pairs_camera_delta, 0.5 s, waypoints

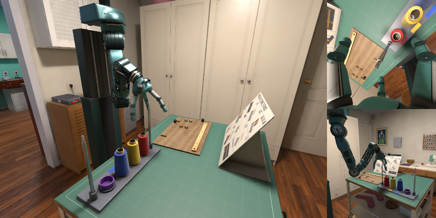R -69 12 719, 25 95 21, -89 14 44, 148, tips 0 -85 153, 72 42 153, -72 42 153. Base. Camera 452, 0 -95 -32

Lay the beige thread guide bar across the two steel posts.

position x=+1 y=-24 z=-10 rotation rx=-0.5 ry=-0.6 rz=+0.3 grip=-23 thumb thumb_x=+0 thumb_y=+15 thumb_z=+0 index index_x=-11 index_y=-6 index_z=+0 middle middle_x=+12 middle_y=-7 middle_z=+0 | base forward=+0 left=+0 turn_left=+0.0
